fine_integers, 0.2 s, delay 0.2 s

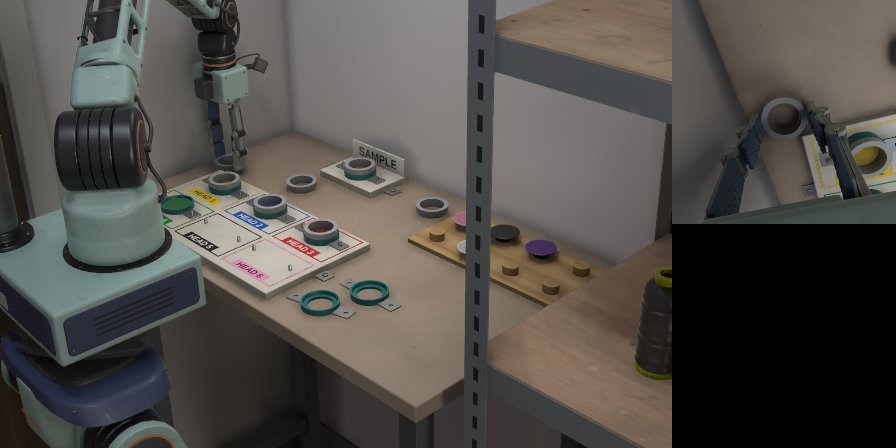R 482 416 30, 0 0 -100, 3 -100 0, 56. Base. Camera -537 -1224 876, 54 70 -47, 77 -63 -5
48206,41639,3030,-31409,-491,-65,5552,0,0,0

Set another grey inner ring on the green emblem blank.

43832,39268,7723,-31327,1897,-103,5137,3,-2,0
